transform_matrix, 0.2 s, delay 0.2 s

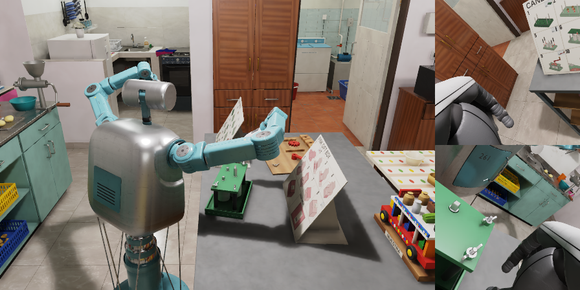R 448 -299 159, -1 0 -100, -25 97 1, 15, tips 19 26 124, 15 69 125, 6 43 75. L 499 327 283, 0 0 -100, -100 1 0, 15, tips 15 -25 124, 15 -68 125, 6 -44 74. Base. Camera -773 -1082 854, 71 57 -41, 63 -78 -1
right matrix: -0.968 -0.251 -0.010 0.448 -0.251 0.968 0.003 -0.299 0.009 0.005 -1.000 0.159; gripper: 0.015; thumb: 0.019 0.026 0.124; index: 0.015 0.069 0.125; middle: 0.006 0.043 0.075
left matrix: -0.013 -1.000 0.003 0.499 -1.000 0.013 0.004 0.327 -0.004 -0.003 -1.000 0.283; gripper: 0.015; thumb: 0.015 -0.025 0.124; index: 0.015 -0.068 0.125; middle: 0.006 -0.044 0.074
base: 0.000 0.000 0.000

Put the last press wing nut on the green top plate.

right matrix: -0.970 0.244 -0.003 0.545 0.244 0.970 -0.004 -0.310 0.002 -0.005 -1.000 0.120; gripper: 0.008; thumb: 0.015 0.031 0.124; index: 0.015 0.063 0.125
left matrix: -0.013 -1.000 0.003 0.498 -1.000 0.013 0.004 0.327 -0.004 -0.003 -1.000 0.283; thumb: 0.014 -0.025 0.124; middle: 0.006 -0.044 0.075
